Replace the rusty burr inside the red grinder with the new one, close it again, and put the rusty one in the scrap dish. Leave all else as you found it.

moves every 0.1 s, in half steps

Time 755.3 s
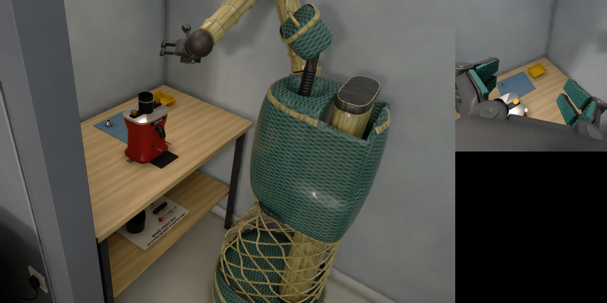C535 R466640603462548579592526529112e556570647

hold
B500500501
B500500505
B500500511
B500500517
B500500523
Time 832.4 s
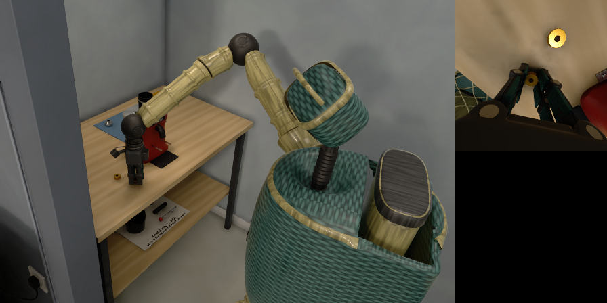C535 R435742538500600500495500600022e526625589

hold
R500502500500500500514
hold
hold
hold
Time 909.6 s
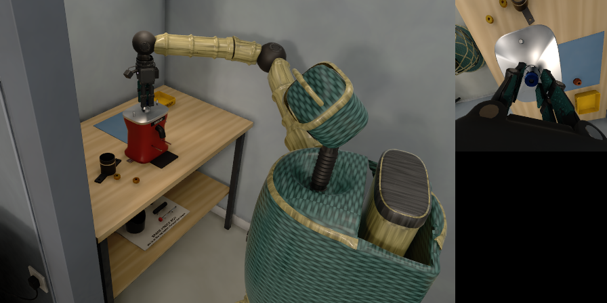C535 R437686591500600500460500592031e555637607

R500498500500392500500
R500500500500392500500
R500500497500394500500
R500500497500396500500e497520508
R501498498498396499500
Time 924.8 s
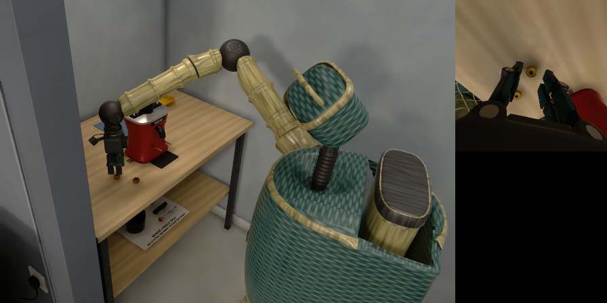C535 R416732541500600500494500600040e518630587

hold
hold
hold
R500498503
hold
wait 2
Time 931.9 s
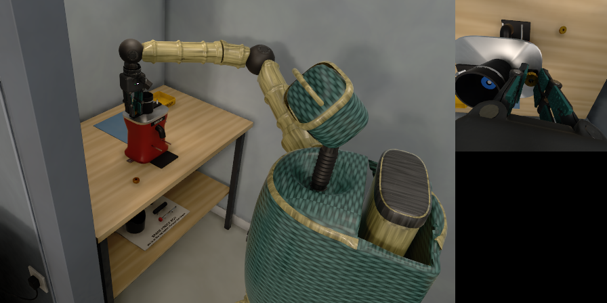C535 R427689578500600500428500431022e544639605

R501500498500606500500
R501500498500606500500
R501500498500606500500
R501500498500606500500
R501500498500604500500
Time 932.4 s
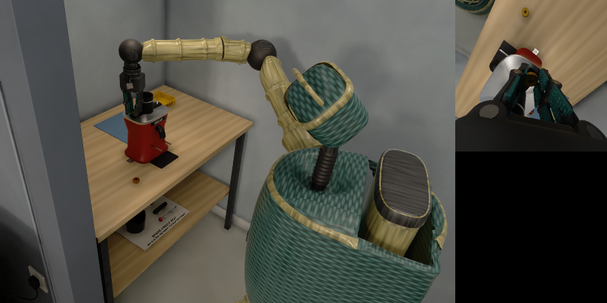C535 R427689578500600500405500531022e545634603

R501500498500604500500
R501500498500606500500
R501500498500606500500e500484493
R501500498500606500500
R501500498500606500500
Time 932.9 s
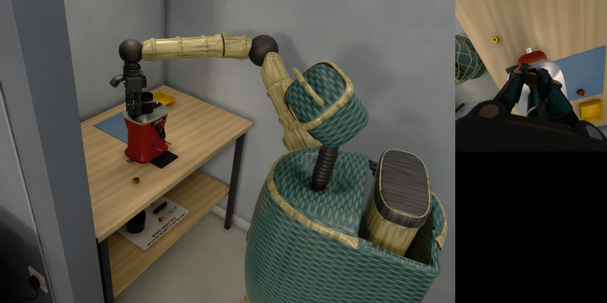C535 R427689578500600500463500593022e545629600

R501500498500606500500
R501500498500606500500
R501500498500606500500
R501500498500606500500
R501500498500606500500
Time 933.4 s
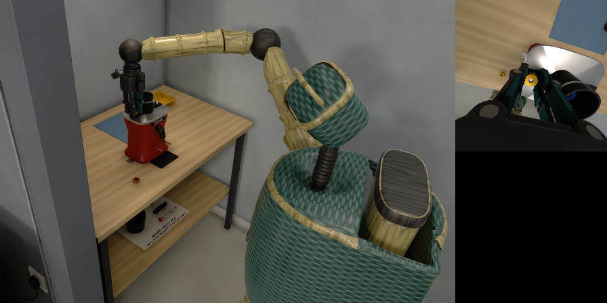C535 R427690578499600500565500576022e546621596

R501500498500606500500
R501500498500610500500
R501500498500612500500
R501500498500610500500
R501500498500610500500
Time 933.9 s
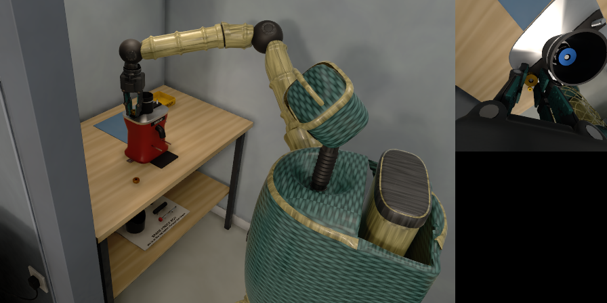C535 R427690578499600500599501485022e545612590

R501500498500610500500
R501500498500612500500
R501500498501606498500
R501500498501586498500e493472473
R501500498500560500510
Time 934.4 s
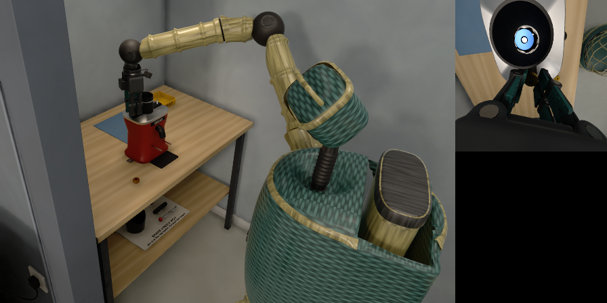C535 R427690578500600500549500413022e544602582

R501500498500532500509
hold
R498498499
R498496499500492500500
R500484497500468500500
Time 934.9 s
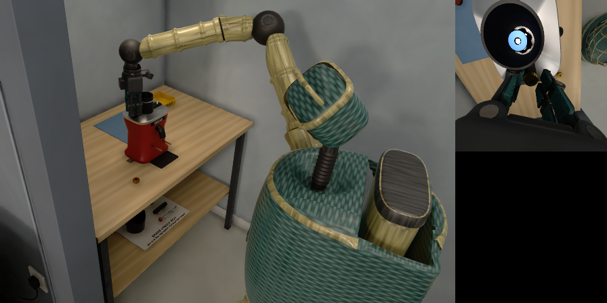C535 R427689578500600500545500411031e544601581

R500476497500440500500
R498480496500414500500
R498490496500398500500
R498496499500392500500
R500498500500392500500
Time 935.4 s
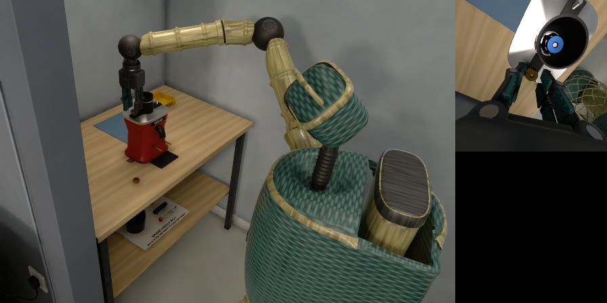C535 R427686577500600500597500476031e545608587

R501500498500390500500
R498500499500390500500
R498500499500390500500
R501500498500392500500
R501500498500392500500
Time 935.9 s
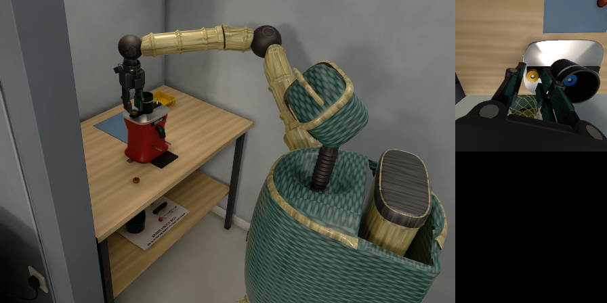C535 R427686577500600500571500570031e546618594

R501500498500390500500
R498500499500392500500
R498500499500394500500
R498500499500394500500
R501500498500394500500
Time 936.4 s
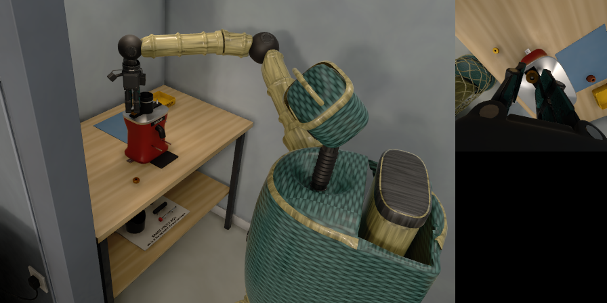C535 R427686577500600500480500598031e545625599

R501498498500396500500
R500500497500396500500
R498500499500396500500
R500500500500396500500
R500500500500396500500e496528512
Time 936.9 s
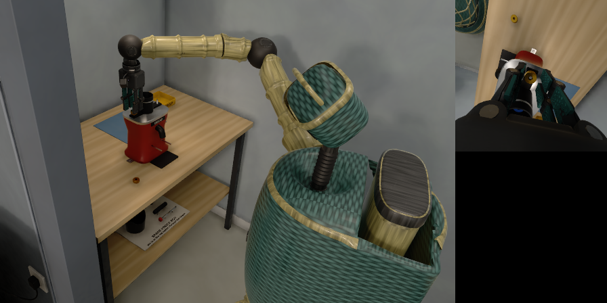C535 R427686577500600500412500547031e545631601

R501502498500396500500
R501506498501394498500
R502510501500394500500
R502518501500396500500
R503520502500406500500
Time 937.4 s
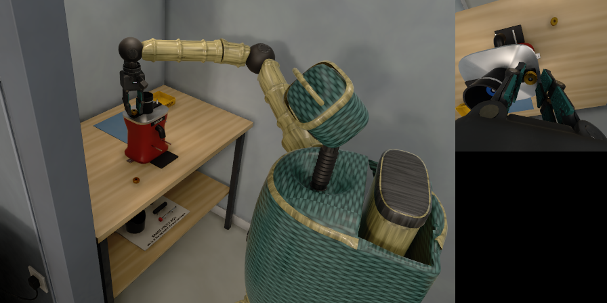C535 R427689577500600500416500446031e544638604

R502512501500422500500
R500502497500446500484
hold
R500500497500494500500
hold
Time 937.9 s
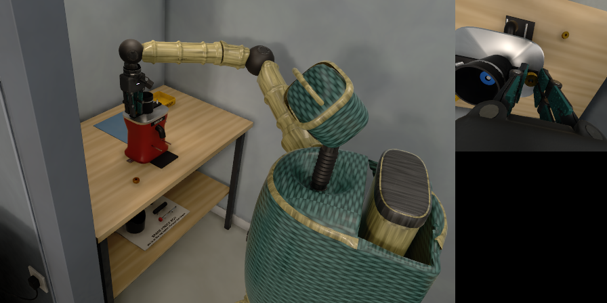C535 R427690578500600500438500422022e544640605

hold
R501500498500500500492
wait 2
R500500497500544500500
R500500497500588500500
R501500498500606500500
R501500498500606500500e501488496
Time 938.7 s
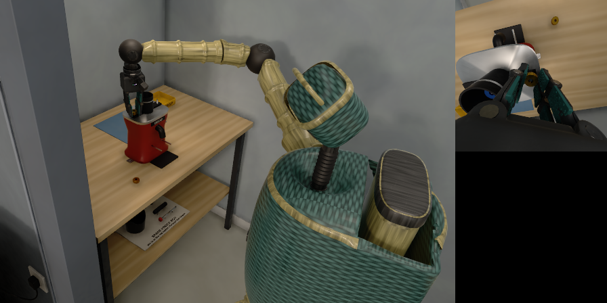C535 R427690578500600500407500463022e544638604

R501500498500606500500
R501500498500606500500
R501500498500606500500
R501500498500606500500
R501500498500606500500
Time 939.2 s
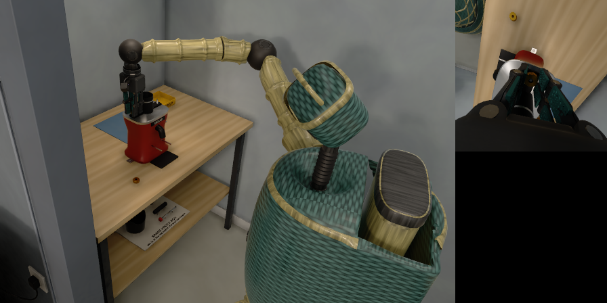C535 R427690578500600500418500557022e545633602

R501500498500608500500
R501500498500608500500
R501500498500606500500
R501500498500606500500
R501500498500606500500
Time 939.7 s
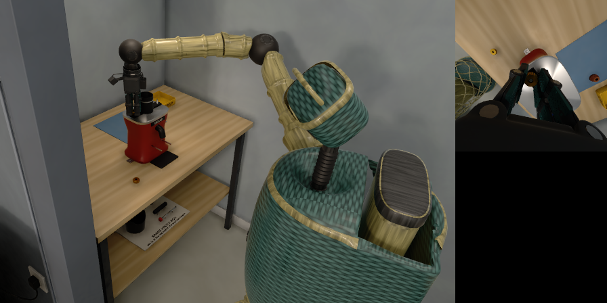C535 R427690578500600500502500600022e545626599

R501500498500606500500e501480488
R502500497500606500500
R502500497500606500500
R502500497500606500500
R501500498500606500500
